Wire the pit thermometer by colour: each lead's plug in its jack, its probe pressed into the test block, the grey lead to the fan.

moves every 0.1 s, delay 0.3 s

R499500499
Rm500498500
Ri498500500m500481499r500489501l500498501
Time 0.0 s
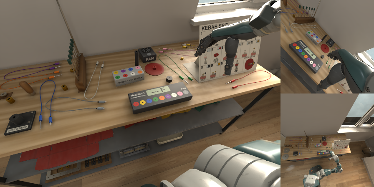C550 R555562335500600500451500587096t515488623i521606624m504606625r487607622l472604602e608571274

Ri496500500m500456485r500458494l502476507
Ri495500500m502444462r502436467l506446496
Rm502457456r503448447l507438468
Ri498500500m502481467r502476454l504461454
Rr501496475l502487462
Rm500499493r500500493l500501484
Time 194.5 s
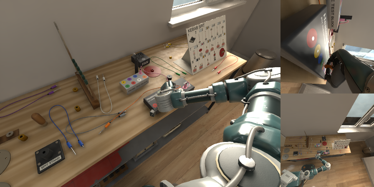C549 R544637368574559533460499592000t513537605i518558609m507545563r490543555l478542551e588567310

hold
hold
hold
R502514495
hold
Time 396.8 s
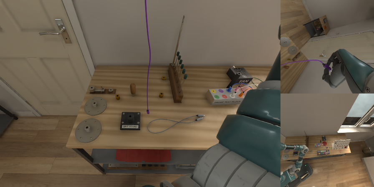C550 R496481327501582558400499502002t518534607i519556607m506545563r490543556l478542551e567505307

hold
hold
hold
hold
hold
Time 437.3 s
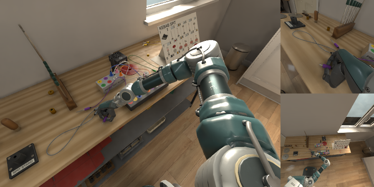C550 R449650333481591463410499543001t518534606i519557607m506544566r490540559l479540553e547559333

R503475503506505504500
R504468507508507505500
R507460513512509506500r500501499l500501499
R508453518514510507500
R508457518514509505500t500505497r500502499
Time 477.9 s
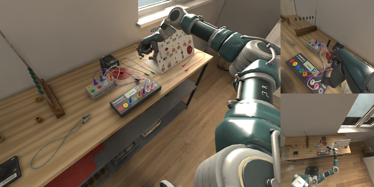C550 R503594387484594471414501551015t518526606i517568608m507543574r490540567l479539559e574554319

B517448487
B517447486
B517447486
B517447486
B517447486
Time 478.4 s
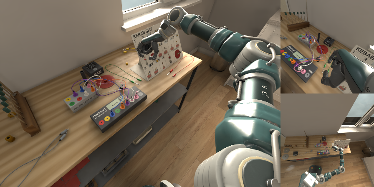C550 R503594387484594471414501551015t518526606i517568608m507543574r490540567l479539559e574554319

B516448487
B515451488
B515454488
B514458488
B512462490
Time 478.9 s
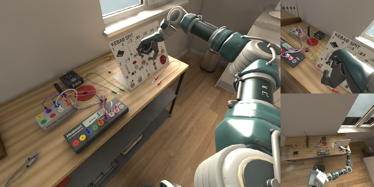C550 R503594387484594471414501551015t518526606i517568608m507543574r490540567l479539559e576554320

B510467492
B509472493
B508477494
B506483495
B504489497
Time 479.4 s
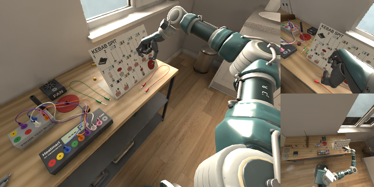C550 R503594387484594471414501551015t518526606i517568608m507543574r490540567l479539559e574554319

hold
hold
hold
hold
hold
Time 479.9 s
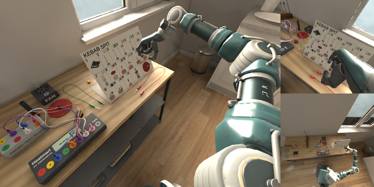C550 R503594387484594471414501551015t518526606i517568608m507543574r490540567l479539559e576554320

hold
hold
hold
R501505497500500501500
R503513496
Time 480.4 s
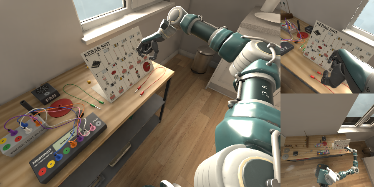C550 R503594387484594471414501551015t518526606i517568608m507543574r490540567l479539559e576554320

R504523496499501502500
R503531495498501502500
R504541494497500502500
R505548493497500502500
R504544494497500502500
R503536494497500501500
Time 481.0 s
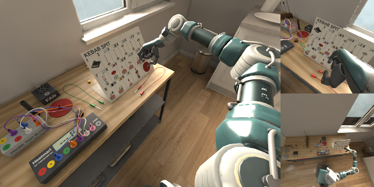C550 R504604386481593469414500552015t518526606i517568608m507543574r490540567l479539559e578558319

R502530495498500501500e495509503
R503531495498500501500e495509502
R503535495498500501500
R503539495498500501500
R502535496498500501500
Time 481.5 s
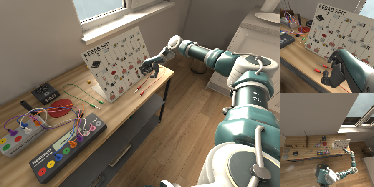C550 R506624383478591464414500552015t518526606i517568608m507543574r490540567l479539559e577564319

R502526497499500501500
R500515497
R500508498
R500502499
R500500499
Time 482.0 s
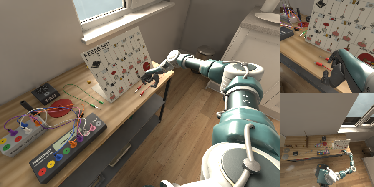C550 R507641382477589461414500551015t518526606i517568608m507543574r490540567l479539559e574571320

hold
hold
R497500497500501500500
R493501494500502500500
R487503490500503500500
R484505487500503500500
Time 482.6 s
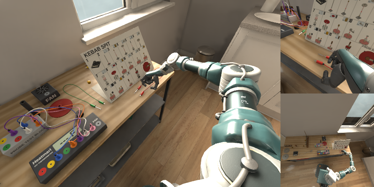C550 R507642381476589461415500552015t518526606i517568608m507543574r490540567l479539559e574572320

R484507487500503500500
R487509490500503500500e498500502
R492508493e498501501
R496505496e497502502
R499502498
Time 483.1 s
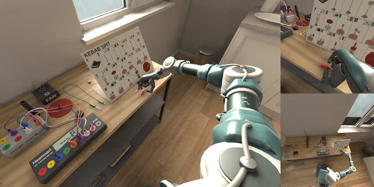C550 R500645377475589462417500556015t518526606i517568608m507543574r490540567l479539559e575572319

hold
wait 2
R500500499
R500501499
R500503498
R500504498
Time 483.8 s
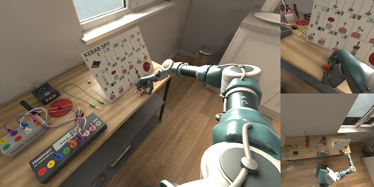C550 R499647376474589462418500557015t518526606i517568608m507543574r490540567l479539559e574572320

R500505499
R499506499
R499506498
R499505498
R500504499
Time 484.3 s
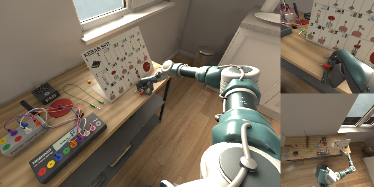C550 R499649376474589462418500557015t518526606i517568608m507543574r490540567l479539559e574573320

R500506499
R500499499t499500500
Ri499501501
hold
hold
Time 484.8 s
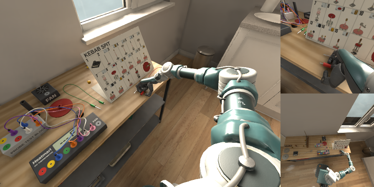C550 R499651377474589463418499557015t518526606i518567607m507543574r490540567l479539559e573574320

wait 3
R499500498
hold
hold
Rt501505500i501495500
hold
hold
Ri500495500
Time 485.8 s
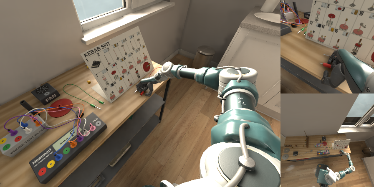C550 R499651376474589463418500557015t517526606i517568608m507543574r490540567l479539559e573574320

R500500499t500501500i500495500
Rt499502500
Rt500503500i501495500
Rt500504500i501496500
Rt500504500i501495500
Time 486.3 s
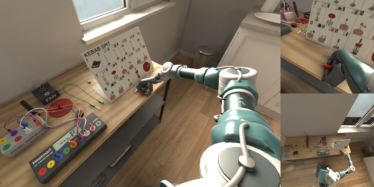C550 R499651376474589462418500557006t518531606i518560607m507543574r490540567l479539559e573574320

Rt500502499i500498499r500500499
Rt500508495i501493495m500500497r500500497l500501498
Rt501513492i502488491l501500497
Rt501512493i502489493m500500497r500500497l501501497
Rt501506497i501493497m500500497r500500497l501501498
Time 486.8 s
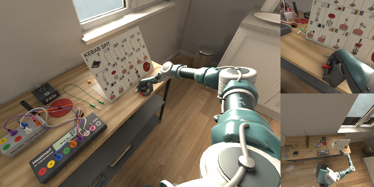C550 R499651376474589462418500557001t518534606i519557607m507543574r490540566l478539559e573574320

Rt500505498i498495498m500500497r500500497l501501498
Ri499495498m500500497r500500497l500500498
Rm500500497r500500497l500500498
Rt501506497i501494497m500500497l500500498
R500499498t501504497i501495497m500500497r500501497l500501498
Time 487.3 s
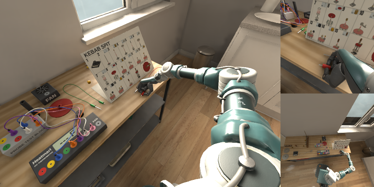C550 R499651376474589462418500557001t518534606i519557607m507543569r490540562l479540555e573574320

R500497498m500500497l500501498
R500493499m500501498
R499489499501501500500t500504498m500501498r500501499l500501499
R499485499
R499481500502501500500
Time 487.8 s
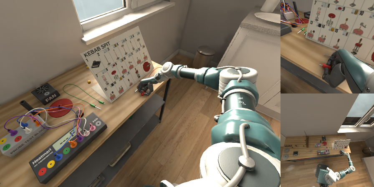C550 R499651376474589462418500557001t519534606i519557607m507543564r490541558l478541552e573574320

R499476501503501500500m500501499r500501499
R498472501503501501500
R499466501503501501500
R499462501504501501500r499501499
R499457502504502501500
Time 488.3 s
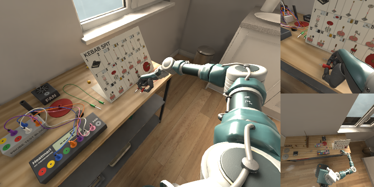C550 R499642377474590466419498558001t518534606i519557607m507545563r490542557l478542551e576570318

R498453502503503502500e509483496
R498448503502504503500
R499445504502505504500
R499442504501505505500
R499442504500505505500
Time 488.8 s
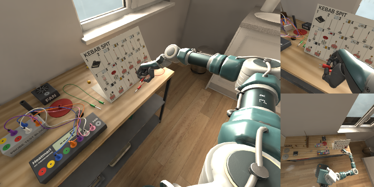C550 R498621379470591472421493561002t518534606i519557607m507545562r489543556l478542551e582563316

R498451503499505505500
R498462503499504504500
R499468502499503504500
R499468502499503504500
R499469501498504504500e501493500
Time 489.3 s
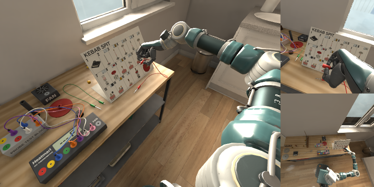C550 R498594382460589476428486568002t518534606i519557607m507545562r489543556l478542551e586557313

R499469502498504505500e500493501
R499469502498503505500
R499470502498503505500
R499470501497503506500
R499469501497504507500
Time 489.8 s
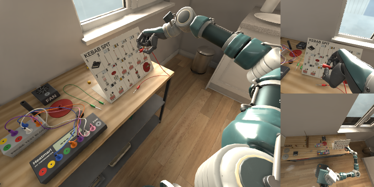C550 R497579384452584476433483572002t518534606i519557607m507545562r489543556l478542551e586555313

R499469501497504507500
R499469502497504506500
R499469502496504507500
R499469502496504508500
R500469501496504509500e499494500
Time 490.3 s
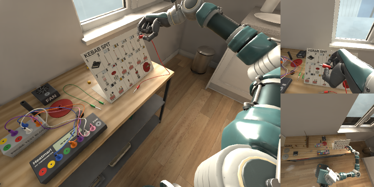C550 R497565385443578475439480577002t518534606i519557607m507545562r489543556l478542551e586553313

R500469501496503509500
R500469501496504509500
R499470501496504509500
R499470501496504509500
R499470501496503509500
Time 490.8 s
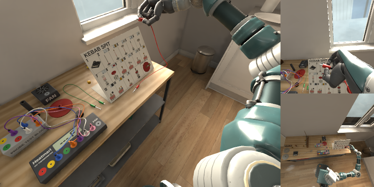C550 R496547386430566474448477582002t518534606i519557607m507545562r489543556l478542551e585550313

R499469501497503510500
R499470500497503510500
R499470500497503510500
R498468500497503511500
R497459500497504514500e497494502
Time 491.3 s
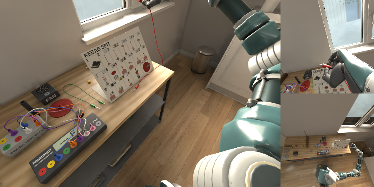C550 R496533388419553475456475586002t518534606i519557607m507545562r489543556l478542551e584549314

R496449500497504517500e496493502
R494442498498503519500e493491505
R491442496498502518500
R489444494499501517500
R487445492500499517500
